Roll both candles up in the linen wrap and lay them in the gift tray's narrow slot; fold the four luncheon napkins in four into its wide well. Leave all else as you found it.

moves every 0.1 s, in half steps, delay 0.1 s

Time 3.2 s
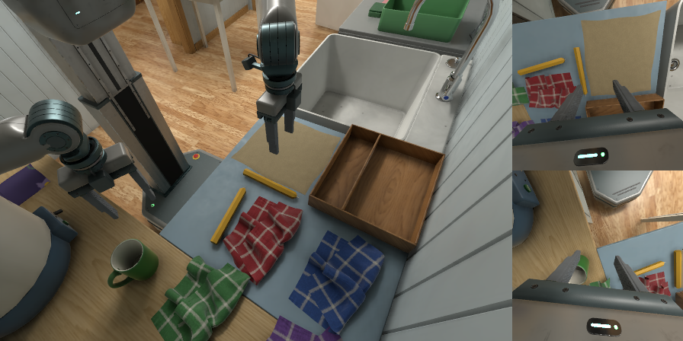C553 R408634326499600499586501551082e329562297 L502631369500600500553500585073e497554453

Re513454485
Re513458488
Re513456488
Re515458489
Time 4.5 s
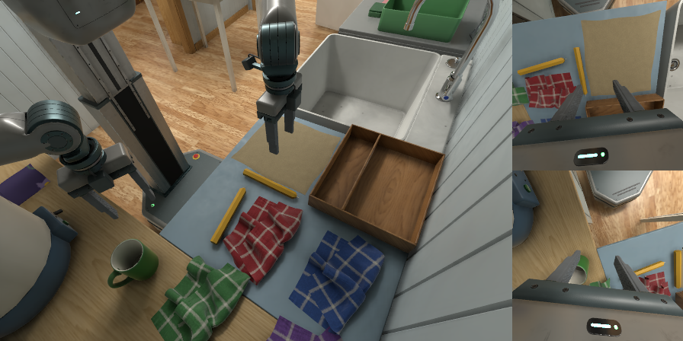C553 R408634326499600500586501551082e333546293 L502631368500600500553500585073e497554453

R546502492500538500500 L477540483
R550502491500540500495 L477544480498502499495
R550502491498542499500 L477542480
R548502491498540499496 L477542480498502499496
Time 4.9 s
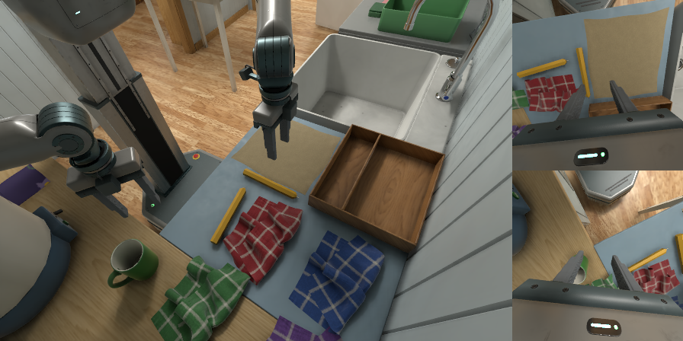C553 R416634324499600500595501531068e341548293 L499638365500600501554500584059e494559449

R549502492498540499500 L474542481
R549500489498540499495 L474542481500502500495
R550502491500542500500e546506502 L476542479
R549502489500542500495 L477542480500502500496
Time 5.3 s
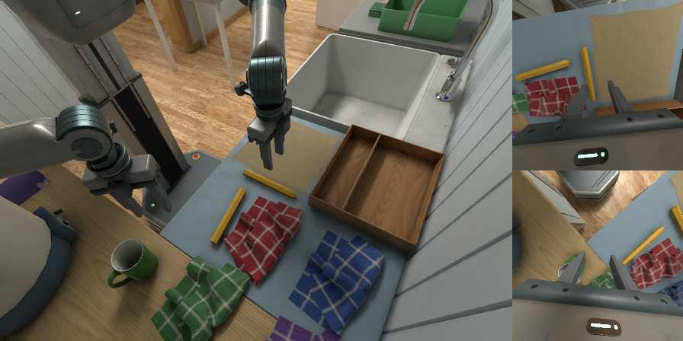C553 R424635322499600500600501508059e348550293 L495645361500600500554500584050e489563445

R549502492498542499500 L477542480
R548500491498540499496 L477540483
R548500491498540499500 L482528490
R549502489500540497495
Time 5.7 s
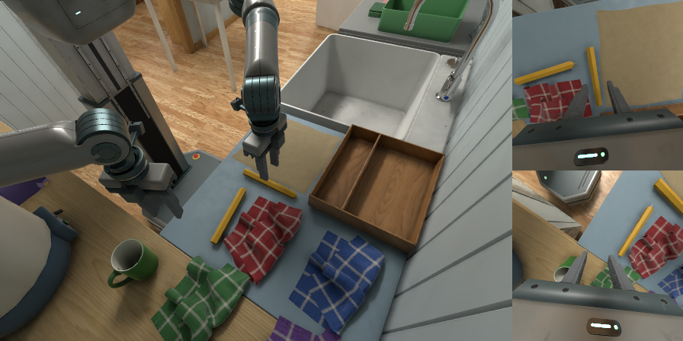C553 R432636320499600500599501483050e355551294 L491653358500600501555499584046e485567441

R550502491500542497500
R546502492498538499500 L499498502
R532500496500528500500
hold
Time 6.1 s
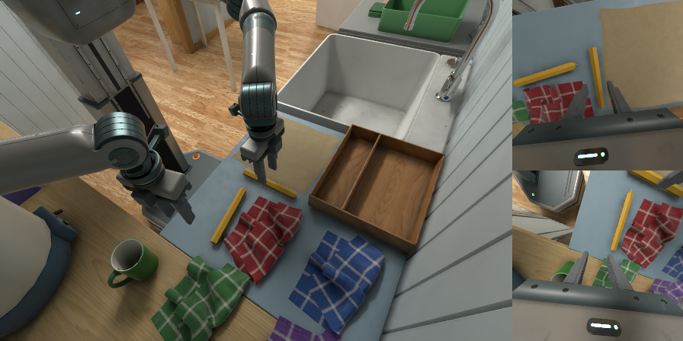C553 R441636318500600500592500461045e361553295 L491654357500600501555499584046e484567440

hold
hold
hold
hold
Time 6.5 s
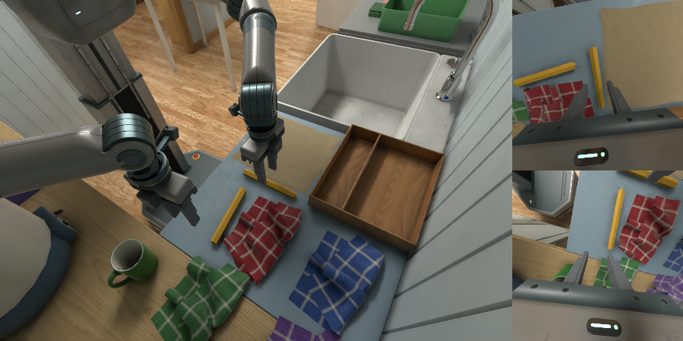C553 R442637317500600500590501457045e361553296 L491654357500600501555500584046e484567440

hold
hold
R499496504 L499496504
L498496506
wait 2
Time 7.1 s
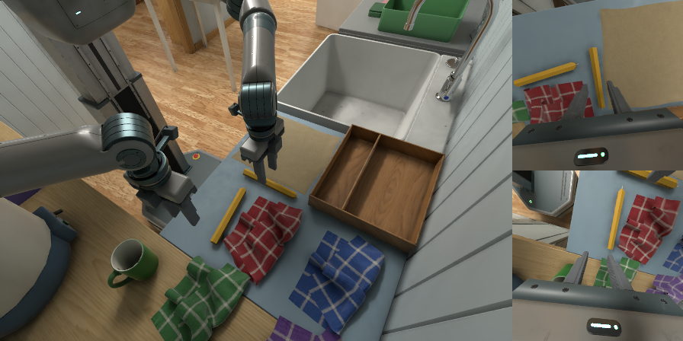C553 R442636318500600500590500457045e361553296 L491654357500600500555500584046e485567441

R499496502
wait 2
L499510502498500499494
L499522502498500499488
L497532503
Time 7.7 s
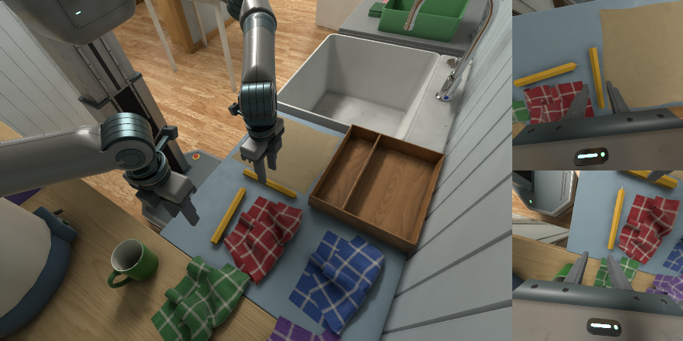C553 R442636317500600500590500457045e361553295 L491655357500600500555500584034e484568440

L497534503e482514487
L497532503e483512486
L499528502
L500526503
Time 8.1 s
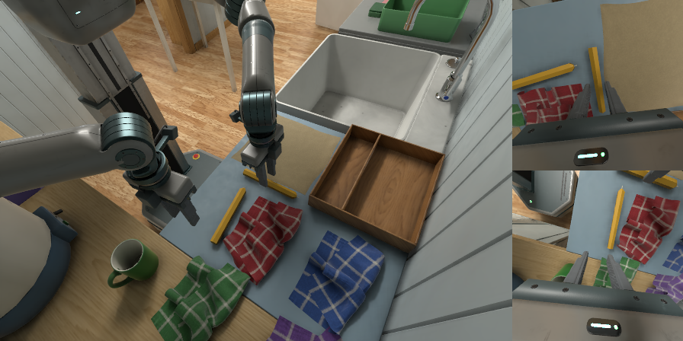C553 R442636317500600500590500457045e361553295 L490661357501600500555500583034e482570439

L500526503499500502500
L499524504
L499522504
hold
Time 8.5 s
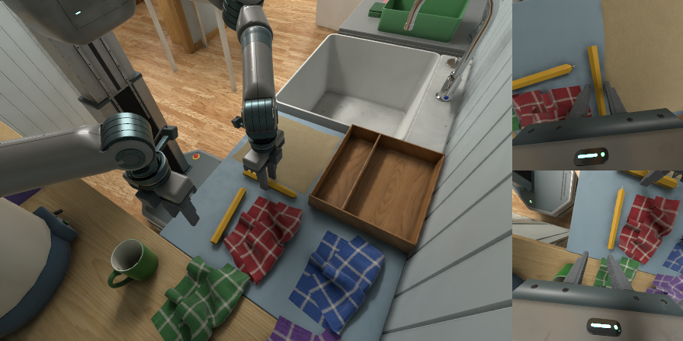C553 R442636317500600500590500457045e361553295 L490665357500600500555500583034e480573439

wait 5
L497498503
hold
hold
L499496502500500500497
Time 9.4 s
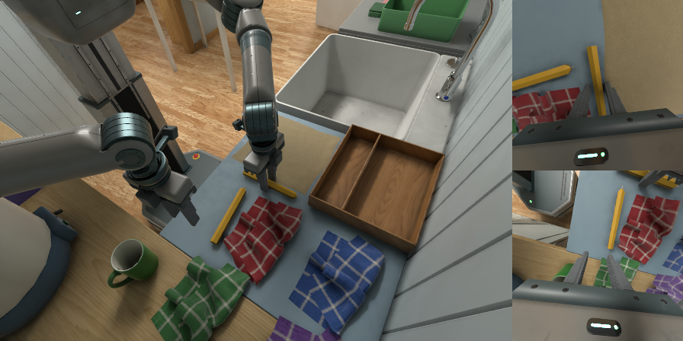C553 R442636317500600500590500457045e361553295 L490667357500600500555500583034e480573439

hold
L499496502500500500497
hold
L499498504500500500497
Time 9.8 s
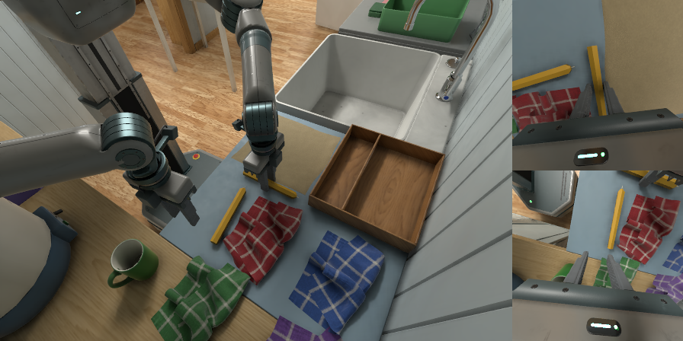C553 R442636317500600500590500457045e361553295 L490667357500600500555500583028e480573438

L499498504
L499498504500500500497
hold
L499498504500500500497
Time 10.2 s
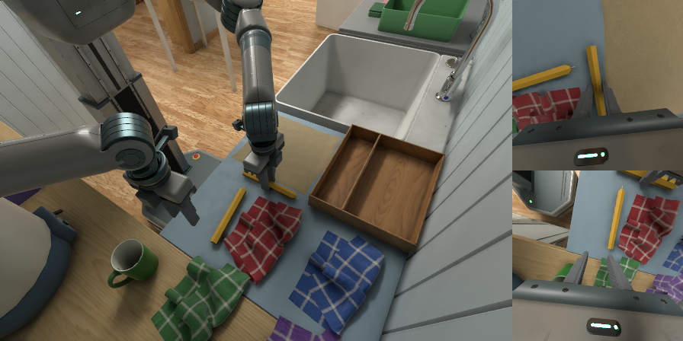C553 R442636317500600500590500457045e361553295 L490667357500600500555500583023e480573438

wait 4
R499498504 L499482504500504500500
L502466504500508500500
R502500504 L503454505498510499500
R502500504 L506454508500512500500
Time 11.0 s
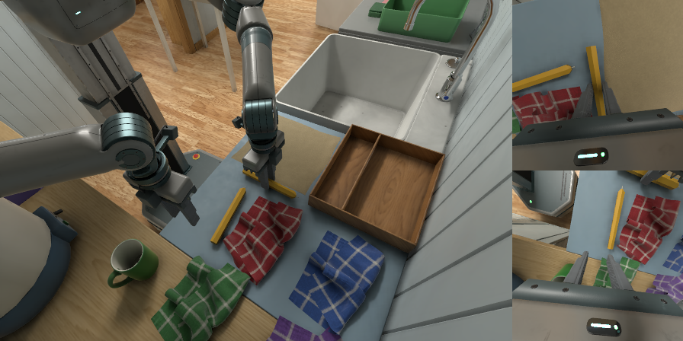C553 R442636318500600500590500457045e361553296 L491663357500600500558500582023e482571439

R503502505 L506464511500512500500
R503502505 L508472512500514500500
R503502505 L510482513500524500500
R503504505 L513490516500534500500
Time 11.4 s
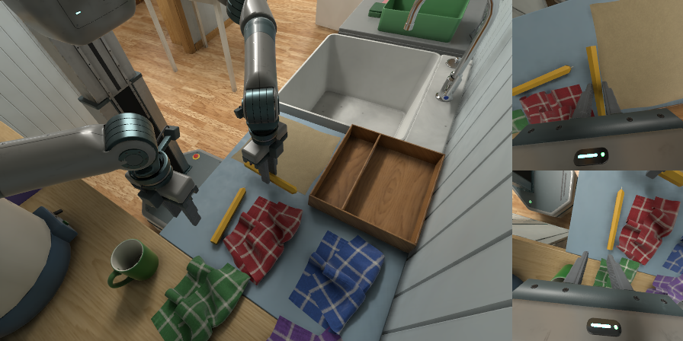C553 R443637318500600500590500457045e362553296 L492658359500600500565500576023e485569442

R505504507 L517496520500542500500
R508506507 L523498525500546500500e512490510
R508506507 L528498529500548500500
R508506507 L532498533500548500500
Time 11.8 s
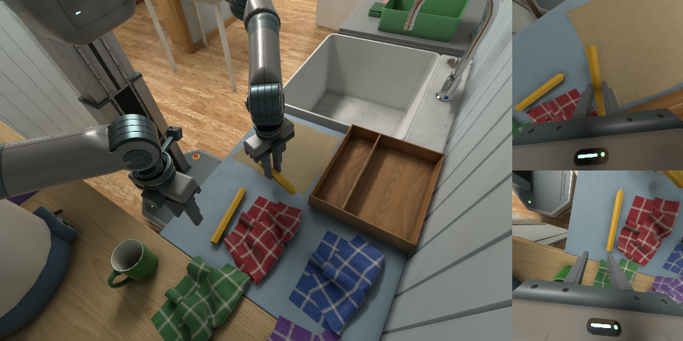C553 R444638318500600500590500457045e363554296 L496658362500600500582500557023e487567444

R509508511 L534496537500546500500
R512510513498500499497 L535496539500546500500
R518514518498500499497 L538496541500546500500
R524518524 L540498542500548500500
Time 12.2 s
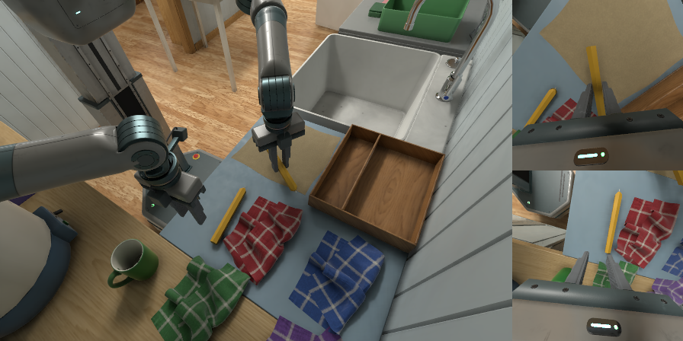C553 R446640320500600500590500457042e366555297 L502658368500600500595500532023e491566450

R530522529 L540498542500548500500
R534526532 L540498542500548500500
R535528533 L540498542500546500500
R537530534500500500497 L537498540500546500500e514490523
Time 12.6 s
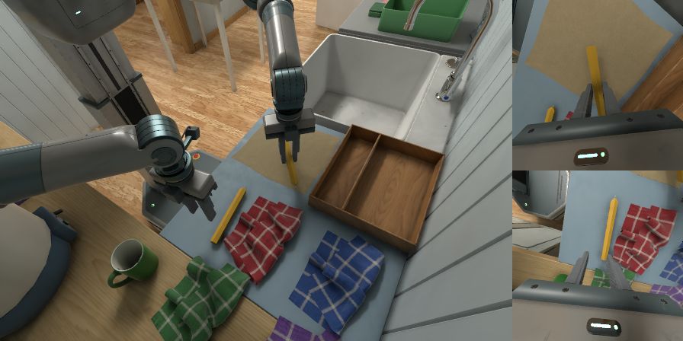C553 R451645325500600500590500457042e372559300 L509658374500600500600500504023e495566456

R537532534 L535498539500546500500
R534534532 L531496535500548500500
R530534529 L528496532500548500500
R527532526 L523496528500548500500
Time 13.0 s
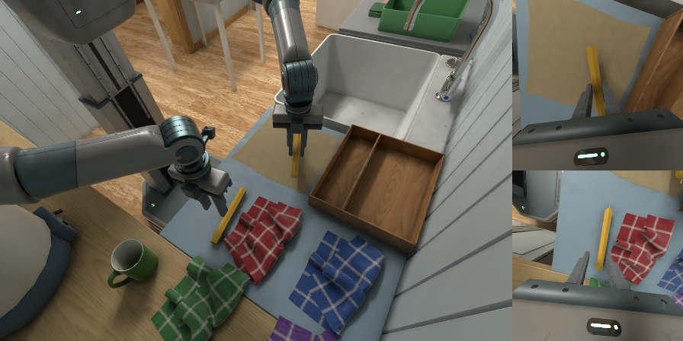C553 R457651330500600500590501457039e379563303 L515658380500600500597500477023e497564460

R521530521 L520498523500546500500
R514530517498500499497 L514498517500544500500
R506530511 L510500513500534500500
R502528507 L505504510
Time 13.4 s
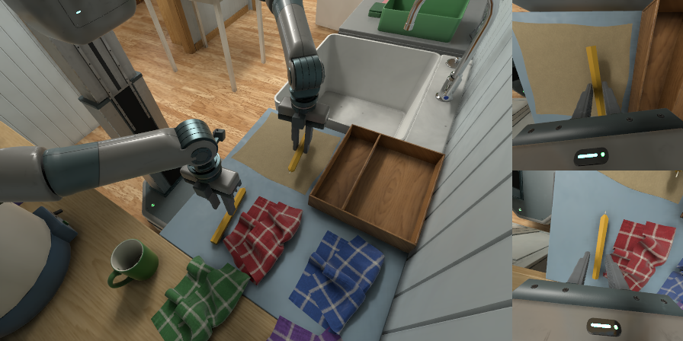C553 R461657332500600500590500457036e383566306 L518658383500600500588500453023e498564462

R500528503 L503510508498510499500
R499528502 L502516507498506499500
R499528502 L502522507500506500500
R499528502 L502526507500506500500
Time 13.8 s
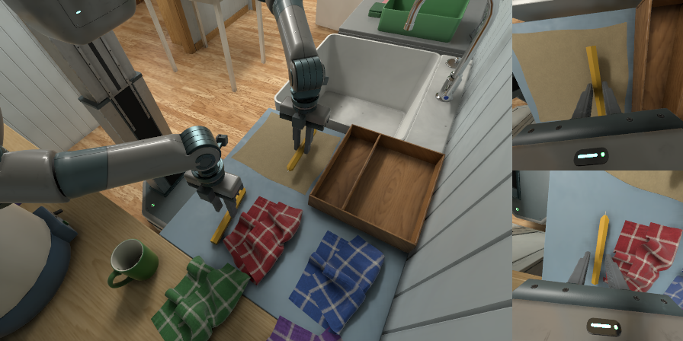C553 R461662333500600500590500457036e383569307 L519660384500600500585500448023e498565463

R500528503 L500530506500506500500
R499526504 L499530504500506500500
R499518504
hold
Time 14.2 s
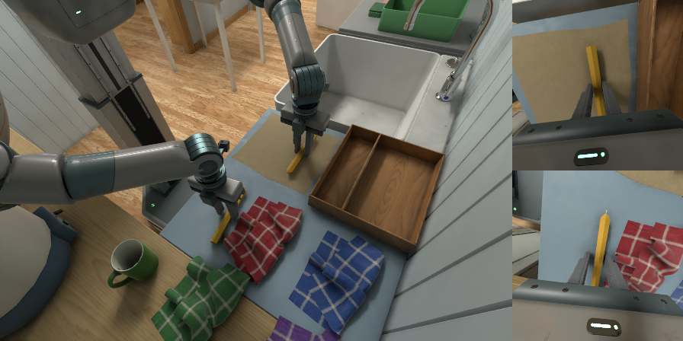C553 R461666333500600500590500457036e384571309 L519666384500600500584500445023e496568462

L500500503
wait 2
L497498503
R500498500500500500497
R503498500
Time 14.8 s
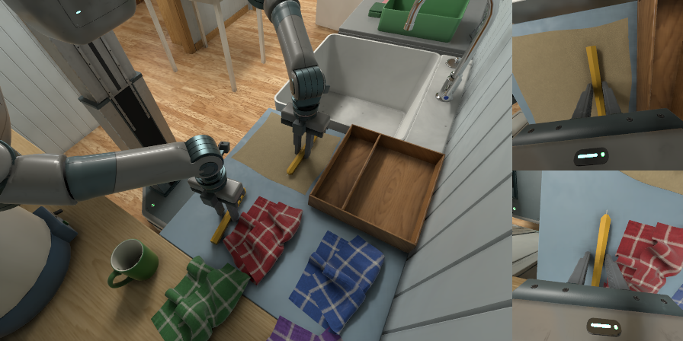C553 R461667333500600500590500457035e384571309 L519666384500600500584500445023e496568461

R506496500500500500497
R504496501
hold
hold
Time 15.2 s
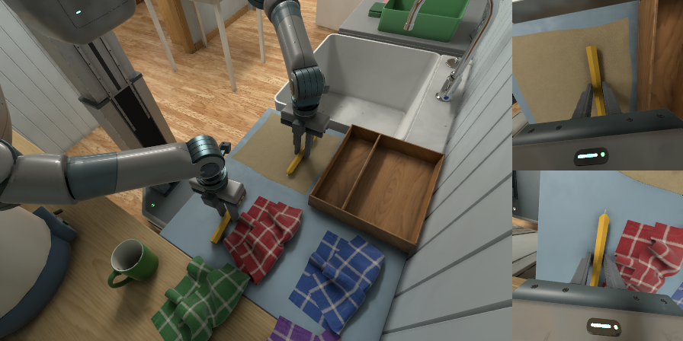C553 R462667332500600500590500457030e384571309 L519666384500600500584500445023e496568461

R499498502500500500497 L499498502500500500513
hold
R499498502500500500497
hold
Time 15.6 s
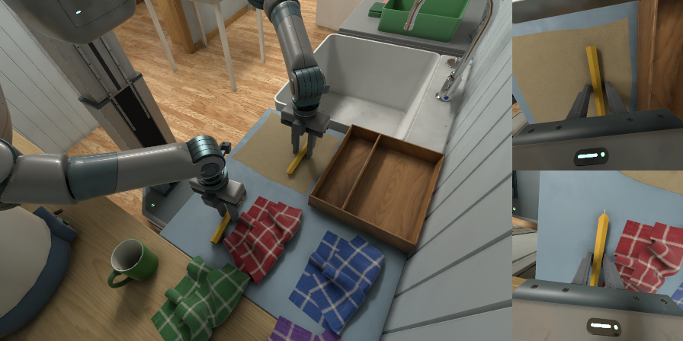C553 R462667332500600500590500457024e384571309 L519666384500600500584500445036e496568461

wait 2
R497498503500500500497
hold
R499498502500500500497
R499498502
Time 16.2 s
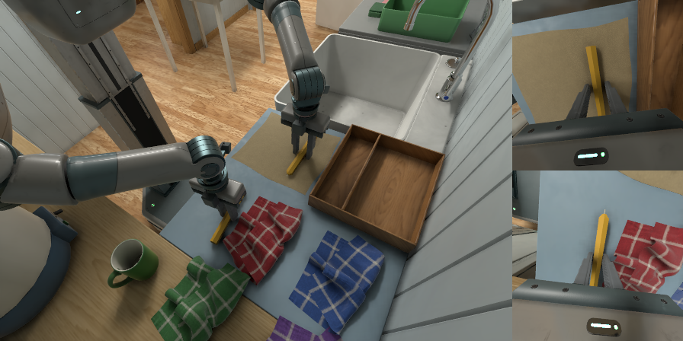C553 R462667332500600500590500457023e384571309 L519666384500600500584500445036e496568461

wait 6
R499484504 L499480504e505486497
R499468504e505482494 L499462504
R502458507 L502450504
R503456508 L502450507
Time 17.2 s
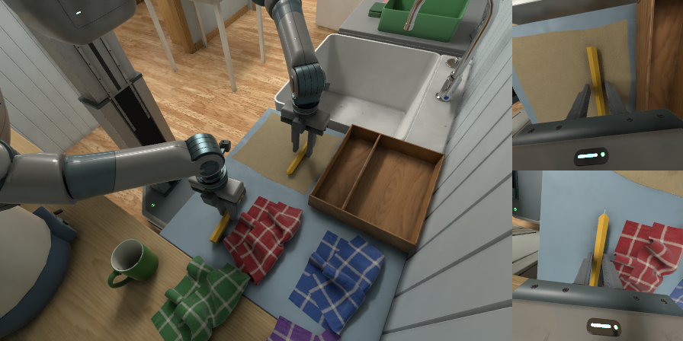C553 R462663333500600500590500457024e384569308 L519662384500600500584500445036e498565462

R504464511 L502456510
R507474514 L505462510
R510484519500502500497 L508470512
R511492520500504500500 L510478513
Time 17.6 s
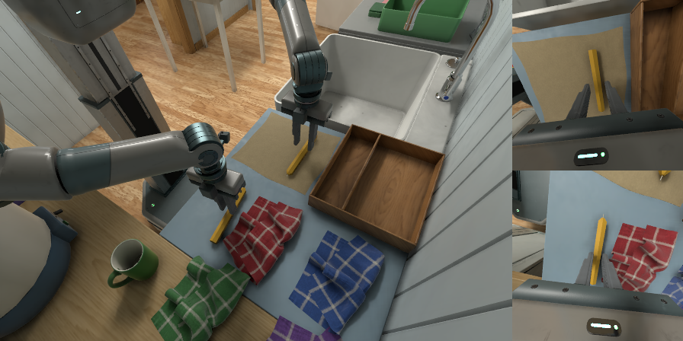C553 R463659334500600500590500457017e385567308 L520655386500600500584500445036e500562465

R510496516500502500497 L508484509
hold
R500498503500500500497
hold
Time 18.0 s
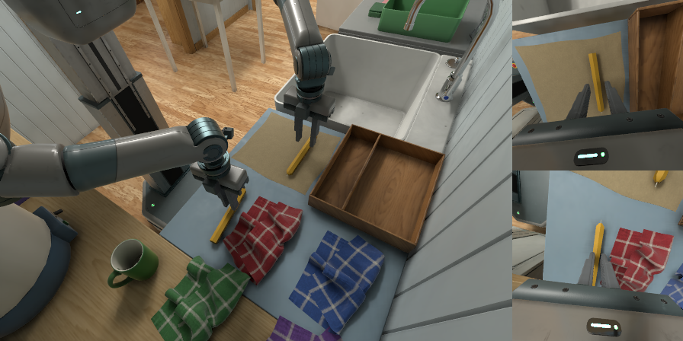C553 R464658336500600500590500456011e387567308 L521654387500600500584500445036e501561466

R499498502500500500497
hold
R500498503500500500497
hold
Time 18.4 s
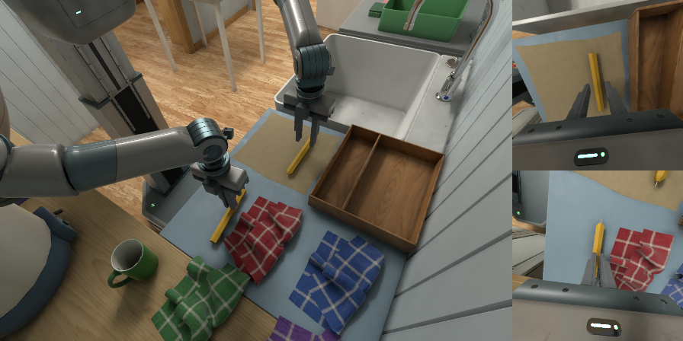C553 R464658336500600500590500456000e387567309 L521654386500600500584500445036e501561466

R497498503500500500536
R494498498 L505496510
R488500492 L518494518
R485502487 L530492529
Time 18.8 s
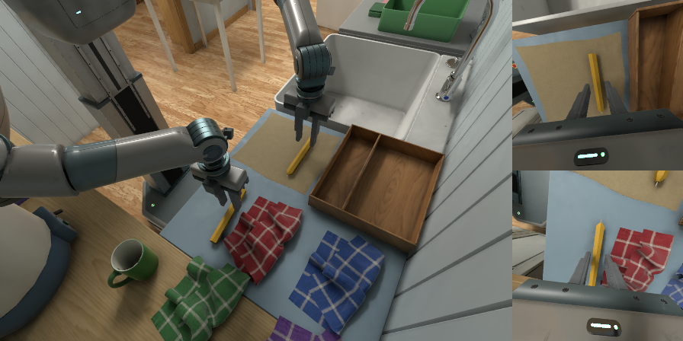C553 R464658336500600500590500456036e386567308 L522653387500600500584500445036e501560467

R485502487 L538492533
R486504488498498499500 L539490534
R489506491 L539490534
R491508495 L539490534
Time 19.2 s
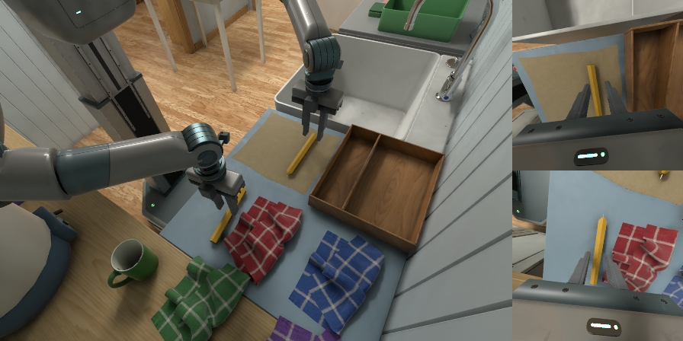C553 R462659333500600500590500457036e384567307 L529652393499600500584500445036e503560470

R496508499 L538492535
R497508500 L537492534
R499510502 L537492534
R499512502 L538490535
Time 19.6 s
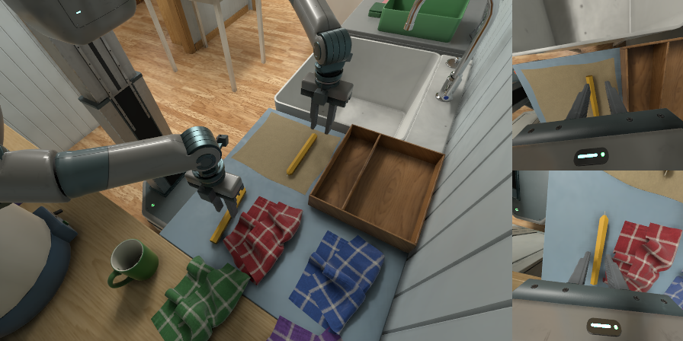C553 R461661333500600500590500457036e383568307 L536651398499600500584500445036e504559474

R499514502 L538490533
R499514502 L538490533
R499516502 L538490533e502490507
R500518503 L537490534
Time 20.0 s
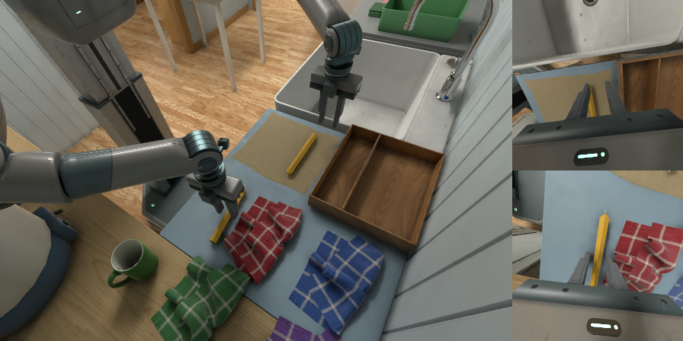C553 R461664333500600500590500457036e384569308 L542650403499600500584501445036e505558477

R499518504 L538490535
R497514503 L529494528
hold
R499502502 L505496507
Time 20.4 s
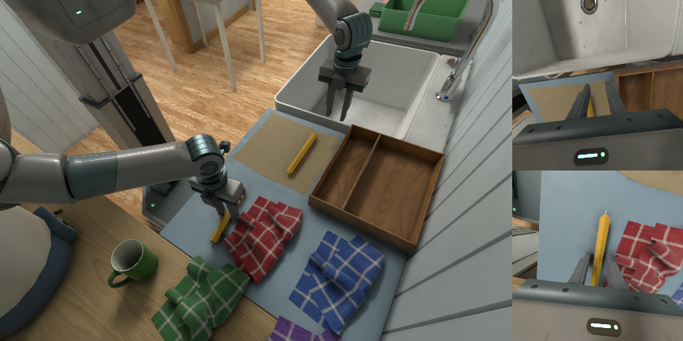C553 R461667333500600500590500457036e384571309 L548649408499600500584501445036e506557478

hold
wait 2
R499498502500500500496
hold
R499498502500500500496
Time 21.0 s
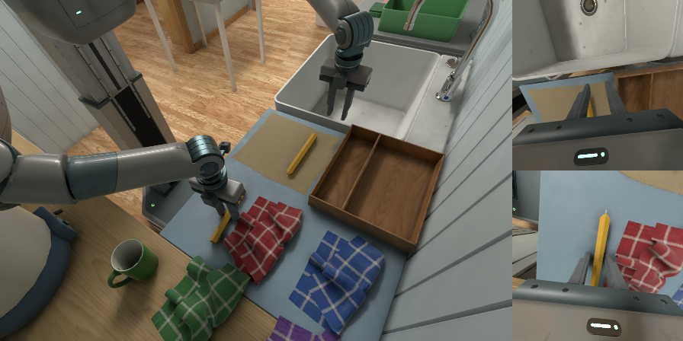C553 R461667333500600500590500457032e384571309 L548649408500600500584500445036e506557478

R499498502500500500496
R497498500500500500496
R497498500500500500496
hold
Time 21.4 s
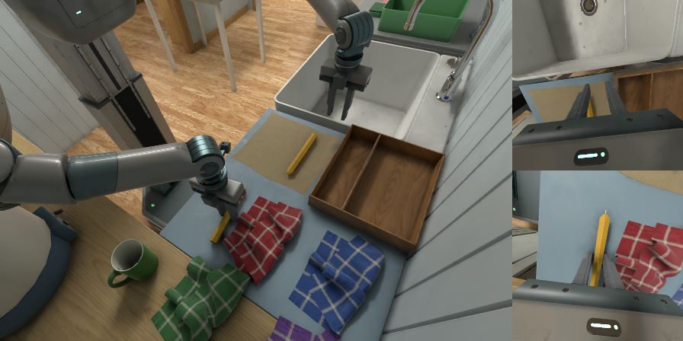C553 R461667333500600500590500457024e384571309 L548649408500600500584500445036e506557478

R499498502500500500496
hold
R499498502500500500496
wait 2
R499486502
R500476503
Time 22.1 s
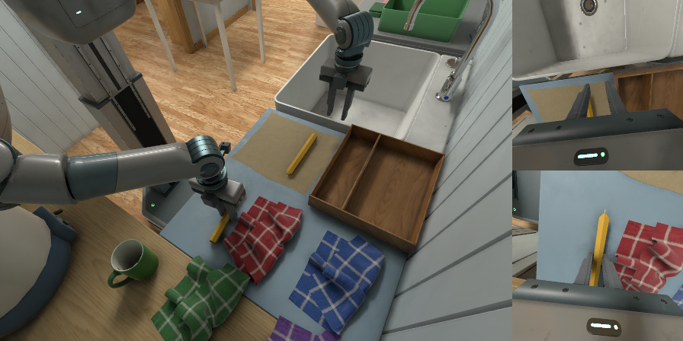C553 R461667333500600500590500457023e384571309 L548649408500600500584500445036e506557478

R502468504
R500466506
R503468505
R505472507
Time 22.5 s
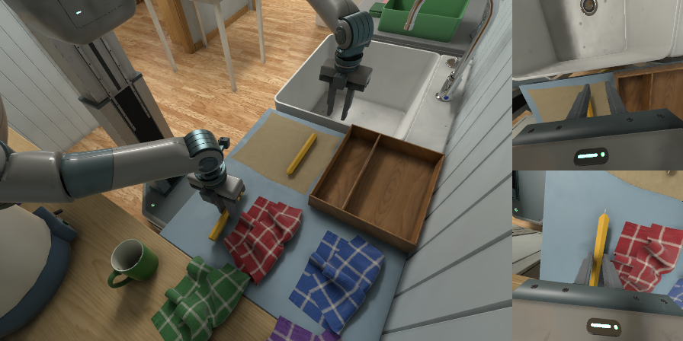C553 R462662333500600500590500457023e384569308 L548649408500600500584500445036e506557478

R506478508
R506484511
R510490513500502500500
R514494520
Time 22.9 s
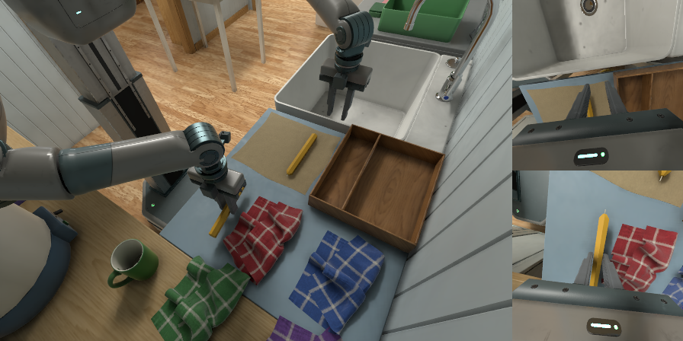C553 R463659335500600500590500457023e385568308 L548649408500600500584500445036e506557478

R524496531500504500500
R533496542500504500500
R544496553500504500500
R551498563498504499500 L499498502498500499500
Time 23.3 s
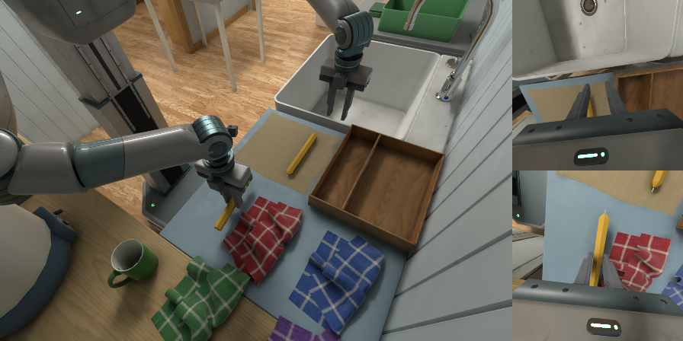C553 R468659341500600500589500455023e391569311 L548649408500600500584500445036e506557478

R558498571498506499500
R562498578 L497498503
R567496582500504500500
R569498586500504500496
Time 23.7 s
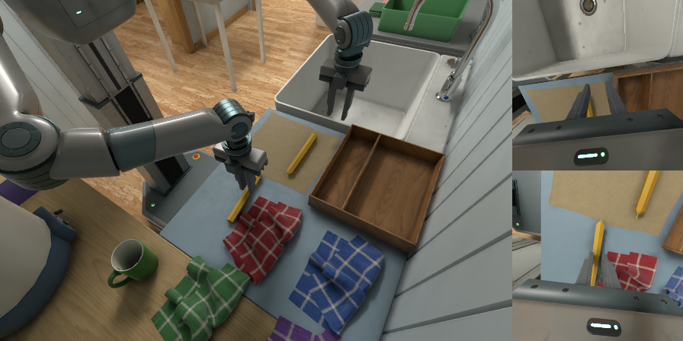C553 R479659353500600500588500452019e403571320 L548649408500600500584500445036e506557479

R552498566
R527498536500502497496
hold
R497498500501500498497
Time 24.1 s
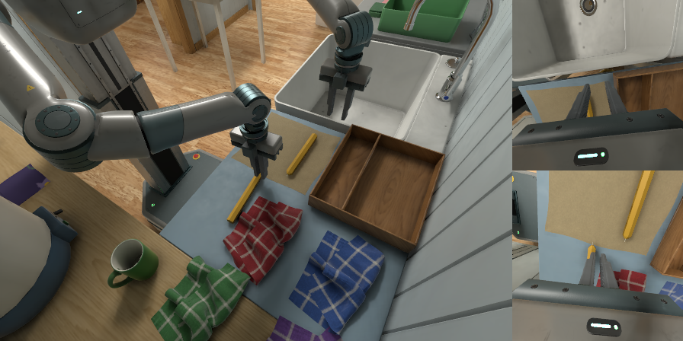C553 R486659361500600500587500451011e410571326 L548649408500600499584500445036e506557479

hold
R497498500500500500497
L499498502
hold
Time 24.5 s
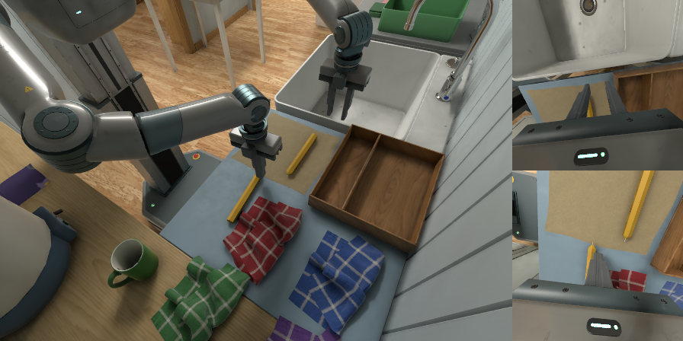C553 R486659361500600500587500451000e410571326 L548649408500600500584500445036e506557479

R497498500500500500538
R486498488
R470498471
R456498456
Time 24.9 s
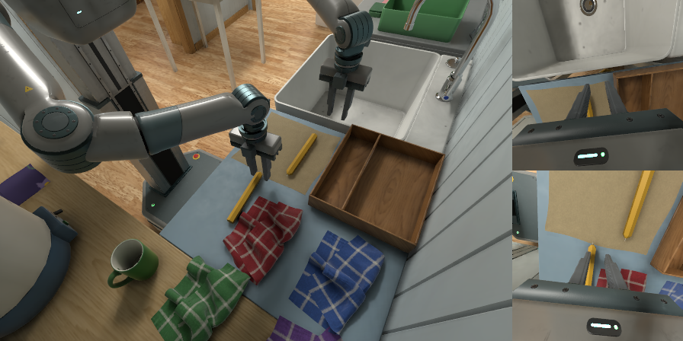C553 R484659359500600500587500451038e408571325 L548649408500600499584500445036e506557479

R450500451
R452500451
R457502458
R466502466
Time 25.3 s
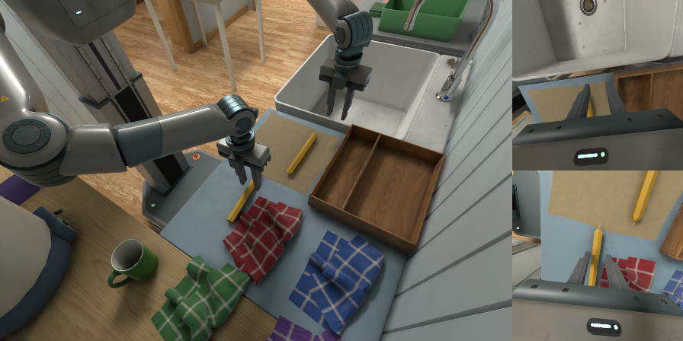C553 R476659351500600500587500451038e400571318 L548649408500600500584500445036e506557479

R474502475
R482504484
R490504494
R494508498
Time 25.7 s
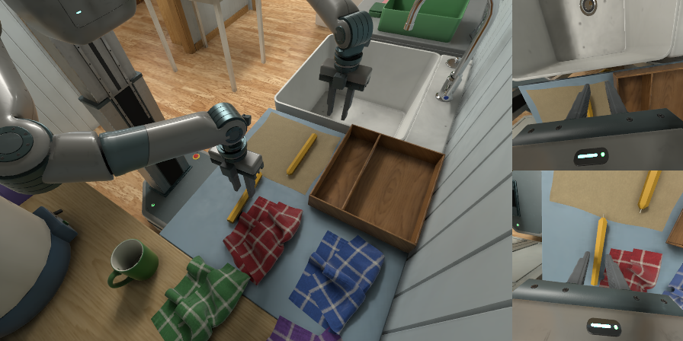C553 R473660348500600500587500451038e397571316 L548649408500600500584500445036e506557479

R496510499
R496514499
R497516500
R497518500500498500500
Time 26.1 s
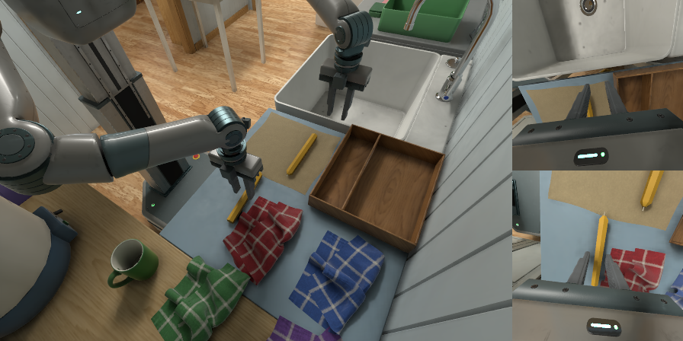C553 R473663347500600500587500451038e396572316 L548649408500600500584500445036e506557479

R497520500
R497522500
R497524500
R499518502
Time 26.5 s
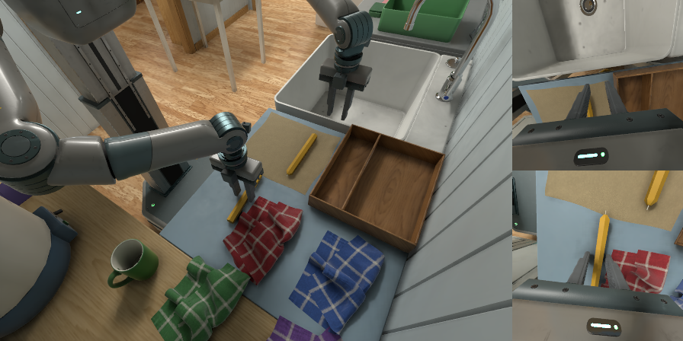C553 R473666347500600500588500452038e397574317 L548649408500600500584500445036e506557479

R499510502
hold
hold
R499498502500500500493
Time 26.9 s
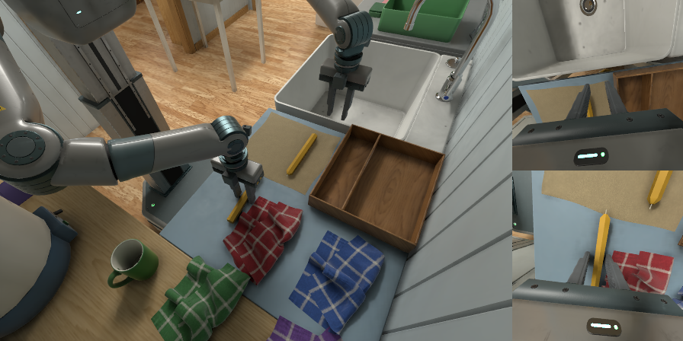C553 R473668347500600500588500452038e397574318 L548649408500600500584500445036e506557479

hold
hold
R497498500500500500493
hold
